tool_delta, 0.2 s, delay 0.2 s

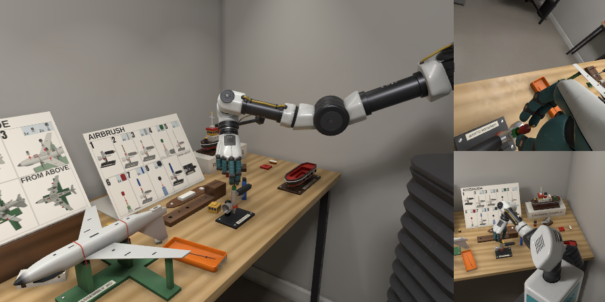R 23 396 940, 0 100 0, 3 0 -100, 17, tips 15 31 125, 23 63 125, 6 63 125, -10 41 65, -22 39 60. Base. Camera 538, 0 31 95, 100 0 0

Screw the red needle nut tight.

R499499500500500500489t500506500i500495500m500494500r500500499l501500500 B500500500
